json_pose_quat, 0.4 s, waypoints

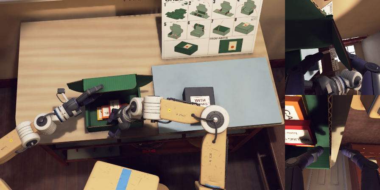R 409 20 66, 0 53 -85, -100 1 0, 36, tips 0 -27 146, 0 26 146. L 511 40 211, 46 -88 6, -13 0 99, 35, tips 0 26 146, 0 -26 147. Base. Camera 7 -56 1389, 37 -5 -93, -11 -99 1
{"right": {"position": [0.409, 0.020, 0.066], "rotation": [0.195, -0.678, 0.682, 0.195], "gripper": 0.036, "thumb": [0.000, -0.027, 0.146], "index": [0.000, 0.026, 0.146]}, "left": {"position": [0.511, 0.040, 0.211], "rotation": [0.697, 0.673, 0.125, 0.215], "gripper": 0.035, "thumb": [0.000, 0.026, 0.146], "index": [0.000, -0.026, 0.147]}, "base": [0.000, 0.000, 0.000]}

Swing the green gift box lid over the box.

{"right": {"position": [0.415, -0.017, 0.111], "rotation": [0.205, -0.675, 0.679, 0.202], "index": [0.000, 0.027, 0.146]}, "left": {"position": [0.508, 0.039, 0.228], "rotation": [0.689, 0.685, 0.165, 0.170], "gripper": 0.032, "thumb": [0.000, 0.023, 0.146], "index": [0.000, -0.025, 0.147]}}
